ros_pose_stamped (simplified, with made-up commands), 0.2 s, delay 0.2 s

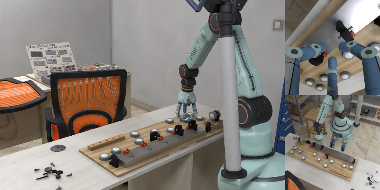R 371 -92 129, 3 -1 -100, 96 29 2, 27, tips 0 -21 146, 19 11 147, -18 10 146. Base. Camera -651 1129 748, 71 -64 -30, -67 -75 2
pose: {position: {x: 0.3709, y: -0.0921, z: 0.1291}, orientation: {x: 0.595, y: 0.804, z: 0.003, w: 0.013}}
gripper: {position: 0.0270}
thumb: {thumb_x: 0.0000, thumb_y: -0.0214, thumb_z: 0.1462}
index: {index_x: 0.0189, index_y: 0.0110, index_z: 0.1467}
middle: {middle_x: -0.0184, middle_y: 0.0105, middle_z: 0.1462}
base: {forward: 0.0000, left: 0.0000, turn_left: 0.000}

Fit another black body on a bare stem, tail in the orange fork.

pose: {position: {x: 0.3641, y: -0.1632, z: 0.1315}, orientation: {x: 0.335, y: 0.942, z: 0.000, w: 0.011}}
gripper: {position: 0.0272}
thumb: {thumb_x: 0.0000, thumb_y: -0.0215, thumb_z: 0.1462}
index: {index_x: 0.0190, index_y: 0.0111, index_z: 0.1466}
middle: {middle_x: -0.0179, middle_y: 0.0102, middle_z: 0.1466}
base: {forward: -0.0001, left: 0.0000, turn_left: 0.000}
